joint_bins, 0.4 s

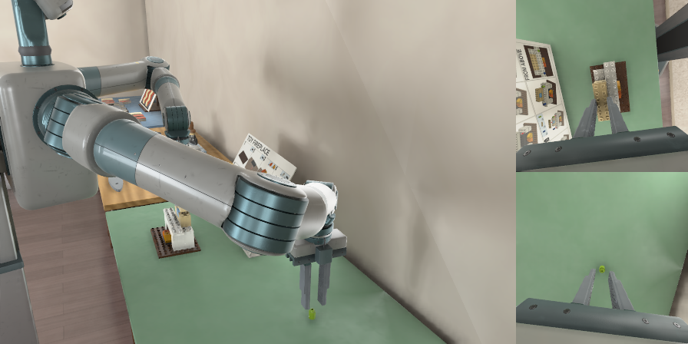R joints 65 74 -87 111 -104 73 -37, 480 -466 52, 0 0 -100, 97 -25 0, 31. L joints 93 24 -109 131 80 -75 3, 409 67 135, 0 0 -100, -97 25 0, 24. Torso joints 723. Base. Camera -115 -1091 675, 54 77 -34, 82 -58 0

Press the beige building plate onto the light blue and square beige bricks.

128 128 128 129 128 129 129 62 128 129 128 129 127 128 128 1 128 128 128 128
